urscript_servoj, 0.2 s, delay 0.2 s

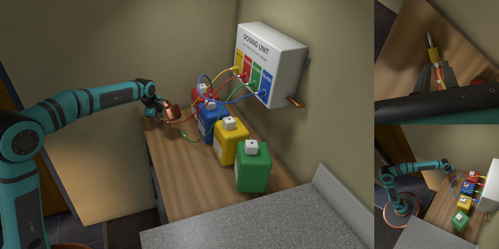R joints -28 12 96 -4 51 87, 762 354 871, 34 11 -93, 78 52 35, 25. Camera 340 -596 1630, 41 67 -61, 84 -53 -2
servoj([-0.4835, 0.2101, 1.6786, -0.0735, 0.8885, 1.5244])
rq_move(197)

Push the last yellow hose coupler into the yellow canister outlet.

servoj([-0.4824, 0.2160, 1.6859, -0.0874, 0.8709, 1.5308])
